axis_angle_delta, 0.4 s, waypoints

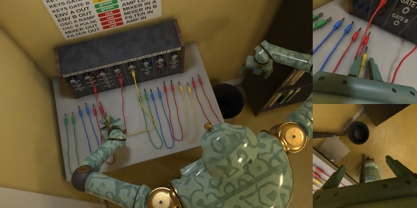R 414 -434 924, 0 -1 -100, -66 -75 1, 110. L 577 299 819, 77 2 -64, 4 -100 1, 21. Base. Camera 20 225 2227, 34 -12 -93, -46 -89 -6

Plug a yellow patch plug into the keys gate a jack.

right position: 0.0 0.0 0.0
left position: -0.1 -0.1 -0.2; rotation: -0.68 0.73 0.01 0.5; gripper: 0.0
base: 0.0 0.0 0.0
